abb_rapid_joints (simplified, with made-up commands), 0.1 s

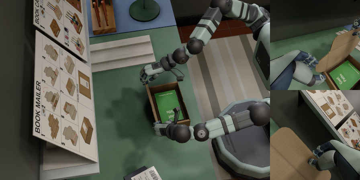R joints 134 -3 44 76 42 9 -6, 681 -12 272, 44 2 -90, 90 -1 44, 0, tips 13 33 104, 18 45 105, 3 45 105, -10 46 103. L joints 121 25 25 52 -13 -60 13, 644 182 231, -34 -65 -68, -94 15 32, 33, tips 13 -17 104, 18 -62 105, 3 -63 105, -11 -63 102. Torso joints 618. Base. Camera 833 936 1653, -6 -55 -83, -98 21 -7
T_ROB_R: MoveAbsJ [134.0,-2.5,44.4,75.7,42.1,8.7,-6.2], v10, fine, tool0;
T_ROB_R: g_MoveTo 0.0;
T_ROB_R: Set_thumb [12.5,33.2,103.8];
T_ROB_R: Set_index [18.0,44.8,104.7];
T_ROB_R: Set_middle [3.1,44.9,104.7];
T_ROB_R: Set_ring [-10.5,45.8,102.7];
T_ROB_L: MoveAbsJ [121.4,25.4,25.3,52.1,-12.8,-59.7,13.0], v10, fine, tool0;
T_ROB_L: g_MoveTo 32.8;
T_ROB_L: Set_thumb [12.7,-16.9,104.4];
T_ROB_L: Set_index [17.9,-62.0,105.1];
T_ROB_L: Set_middle [3.5,-62.6,105.5];
T_ROB_L: Set_ring [-10.6,-63.2,102.2];
Set_torso [617.7];
Set_base [0.0,0.0,0.0];

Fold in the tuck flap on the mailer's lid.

T_ROB_R: MoveAbsJ [135.1,-2.1,43.2,84.9,41.7,23.8,-0.2], v400, fine, tool0;
T_ROB_R: Set_thumb [14.5,51.8,95.7];
T_ROB_R: Set_index [16.6,34.3,99.7];
T_ROB_R: Set_middle [3.8,39.7,101.8];
T_ROB_R: Set_ring [-9.8,41.1,100.6];
T_ROB_L: MoveAbsJ [121.3,25.4,25.4,51.9,-12.8,-59.8,13.0], v10, fine, tool0;
T_ROB_L: g_MoveTo 33.0;
T_ROB_L: Set_thumb [12.8,-16.6,104.5];
T_ROB_L: Set_index [18.2,-62.5,105.3];
T_ROB_L: Set_middle [3.5,-62.2,105.3];
T_ROB_L: Set_ring [-10.6,-63.1,102.1];
Set_base [0.1,-0.2,0.0];
